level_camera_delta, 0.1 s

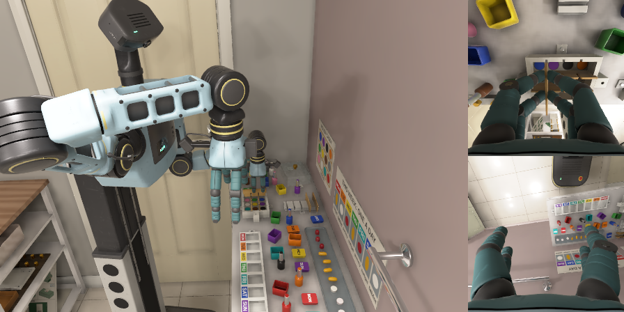R -25 375 546, 0 100 0, 14 0 99, 112, tips 19 -66 131, 19 66 131, -19 66 131, -19 -66 131. L 61 760 1144, 1 100 0, -2 1 -100, 0, tips 19 7 130, 19 -7 131, -19 -6 131, -19 8 131. Base. Camera 831, -2 46 89, 100 5 0

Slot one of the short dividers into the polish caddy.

R500500500 L500517500500501499500t500486493i500522487m500523487r500478488 B500500500
